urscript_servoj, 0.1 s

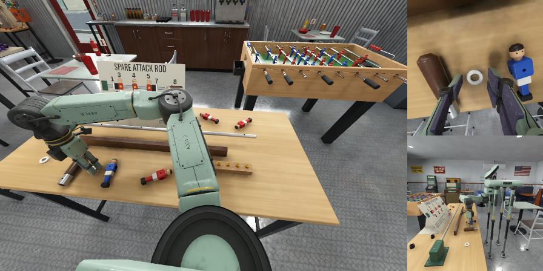R joints -15 100 -86 95 -76 91 120, 454 476 28, -7 1 -100, -18 -98 0, 46. Torso joints 607. Base. Camera 235 8 495, 67 7 -74, 10 -99 0
servoj([-0.2539, 1.7413, -1.5047, 1.6521, -1.3328, 1.5867, 2.0976])
rq_move(158)
set_torso([0.607])
set_base([0.000, 0.000, 0.0000])

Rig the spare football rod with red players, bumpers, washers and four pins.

servoj([-0.2521, 1.7321, -1.5155, 1.6594, -1.3441, 1.5743, 2.1003])
set_base([0.000, 0.000, 0.0001])
